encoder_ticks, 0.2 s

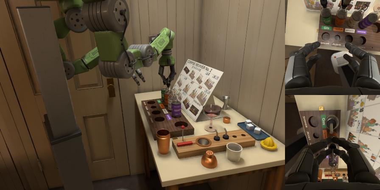R joints -30 8 70 29 50 -135 103, 514 55 198, 0 1 -100, 92 -38 0, 0, tips 18 -8 146, 18 5 146, -18 10 146, -18 -9 147. L joints -13 -68 72 113 145 113 -132, 360 126 216, 40 -13 -91, -31 -95 0, 64, tips 18 40 146, 18 -40 146, -18 -39 146, -18 40 146. Torso joints 828. Base. Camera -155 -800 529, 46 81 -36, 85 -52 -7
1706,2143,2841,2372,2622,514,3219,0,18,-8,146,18,5,146,-18,10,146,-18,-9,147,1902,1278,2872,3331,3695,3336,551,64,18,40,146,18,-40,146,-18,-39,146,-18,40,146,828,0,0,2048

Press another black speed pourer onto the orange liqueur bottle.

1706,2142,2842,2372,2623,513,3220,0,18,-5,145,18,2,145,-18,4,144,-18,-3,144,1901,1278,2871,3332,3695,3336,551,64,18,40,146,18,-41,146,-18,-40,146,-18,41,146,828,0,0,2048
